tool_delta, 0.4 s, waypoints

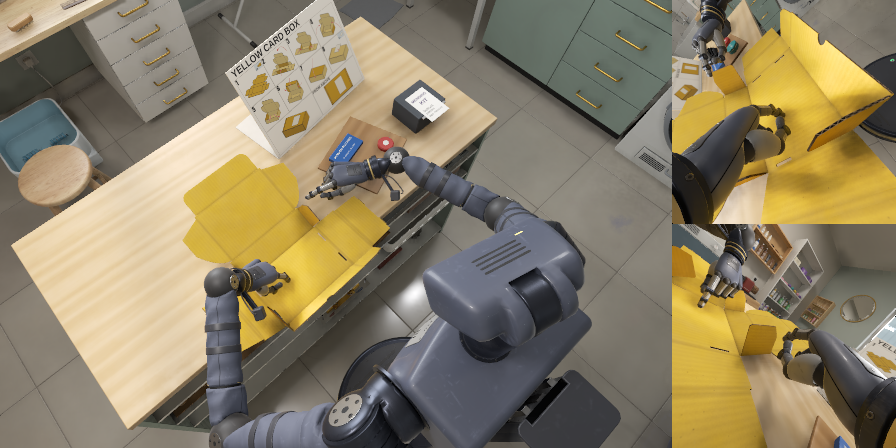R -43 1117 633, -60 79 -14, -77 -62 -17, 0, tips 33 78 94, 29 110 121, 6 40 64, -10 37 58, -22 37 54. L -195 1145 361, -9 99 -9, -69 -13 -71, 0, tips 33 -78 95, 29 -110 121, 6 -40 64, -10 -38 59, -22 -37 55. Base. Camera 2025, -1 90 44, 100 1 0

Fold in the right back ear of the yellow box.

R493515545499500500500t500500500i500501500m500500500r500500500l499499501 L502502511495500500500t501500500i500504502m500500500r500500501l500500500 B500500500
